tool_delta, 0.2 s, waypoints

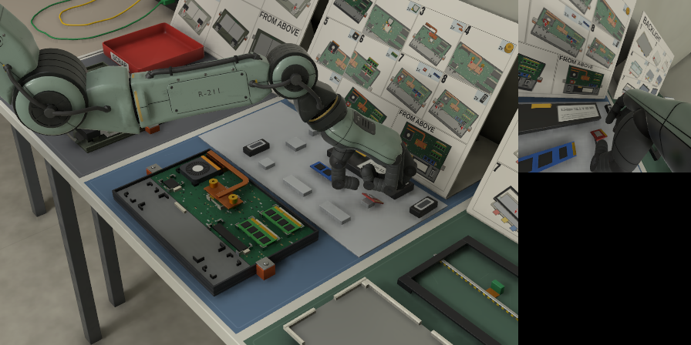R 163 764 1010, 3 100 0, 99 -3 -13, 22, tips 22 28 129, 23 85 130, 8 52 90, -13 48 80. Base. Camera 790, -2 58 81, 100 3 0

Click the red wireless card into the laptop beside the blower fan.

R500500500500500511499t500500500i500500500m499500500r500500500 B500500500
